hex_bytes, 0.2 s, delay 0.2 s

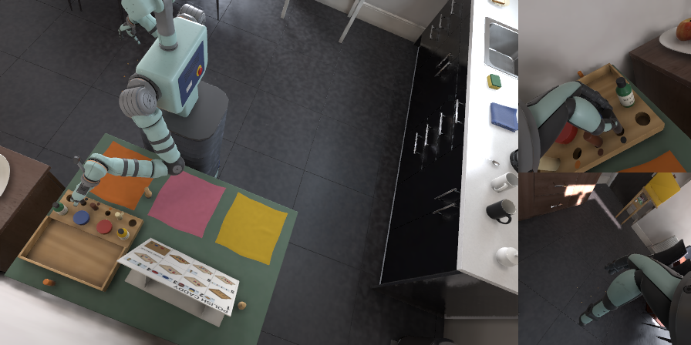R -423 1293 1288, 15 99 -5, -93 16 33, 81, tips 13 -10 103, 18 89 104, 3 90 105. L -486 1300 438, -35 93 10, 29 1 96, 13, tips 13 -24 104, 18 -50 105, 3 -51 104. Base. Camera 2214, 17 89 42, 98 -19 0

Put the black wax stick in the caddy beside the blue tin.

8008008008008008000008008008008008008008008008007E67FD82E800800800FFF800800800800800800800800800800800800
